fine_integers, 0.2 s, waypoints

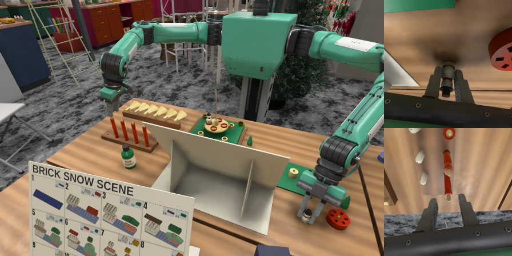R 763 -357 159, 8 -24 -97, 95 31 0, 36. L 764 420 26, 49 -10 -87, 20 98 0, 22. Base. Camera 1243 337 606, -69 -44 -57, -52 85 -3
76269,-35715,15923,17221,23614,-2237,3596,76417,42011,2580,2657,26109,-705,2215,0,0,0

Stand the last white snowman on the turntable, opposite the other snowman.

76277,-35687,15926,17220,23614,-2240,3596,76431,42060,3239,2642,26106,-707,13,5,7,-2
